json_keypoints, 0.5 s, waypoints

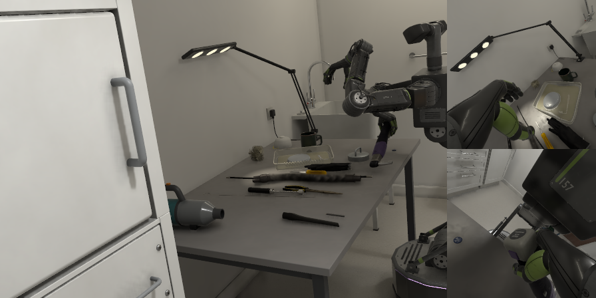R 250 -18 139, 3 -3 -100, -100 -9 -3, 14, tips 16 28 124, 21 60 125, 5 54 123, -11 64 121, -27 68 109. L 421 187 433, 28 -8 -96, -92 25 -29, 70, tips 15 -4 124, 21 -89 125, 4 -90 125, -12 -90 122, -28 -92 108. Base. Camera -306 2299 713, 54 -81 -23, -84 -53 -14
{"right": {"points": [246.7, -14.8, 258.7, 266.9, -16.3, 139.2, 233.0, -19.5, 138.3], "thumb": [15.9, 28.2, 123.8], "index": [20.9, 60.0, 124.6], "middle": [4.8, 54.3, 122.8], "ring": [-11.3, 63.7, 120.9], "little": [-27.0, 68.4, 108.5]}, "left": {"points": [386.8, 197.5, 547.4, 379.1, 198.3, 419.5, 462.1, 176.2, 445.9], "thumb": [14.8, -4.4, 124.0], "index": [20.8, -89.1, 125.3], "middle": [4.1, -89.5, 125.3], "ring": [-12.5, -90.1, 121.6], "little": [-27.9, -91.8, 108.3]}, "base": [0.0, 0.0, 0.000]}

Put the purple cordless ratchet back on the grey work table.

{"right": {"points": [246.1, -17.1, 251.6, 259.5, -16.3, 131.9, 239.6, -18.2, 131.4], "thumb": [9.9, 42.1, 119.8], "index": [21.0, 56.5, 124.1], "middle": [4.9, 51.7, 121.4], "ring": [-12.0, 61.2, 120.3], "little": [-26.1, 64.0, 107.8]}, "left": {"points": [386.5, 197.0, 547.5, 378.9, 198.2, 419.5, 461.9, 176.1, 446.0]}, "base": [0.0, -0.2, 0.000]}
